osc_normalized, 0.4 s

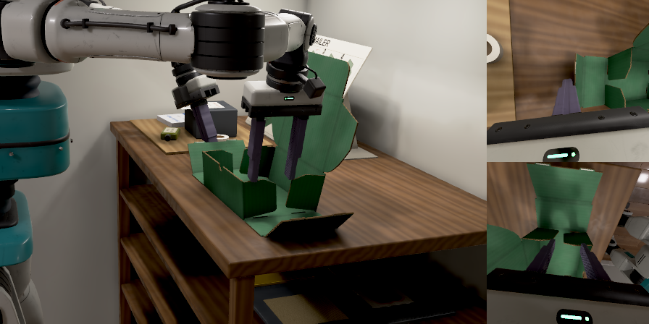R 472 -153 85, -1 21 -98, -100 0 1, 59. L 475 188 32, 24 -33 -91, 20 -90 38, 0. Base. Camera 21 -1213 430, 34 90 -27, 94 -34 3

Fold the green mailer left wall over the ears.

[0.000, 0.000, 0.000, 0.000, 0.000, 0.000, 0.06, -0.003, -0.149, 0.153, 0.002, -0.143, 0.051, 0.53, 0.000, 0.000, 0.000]
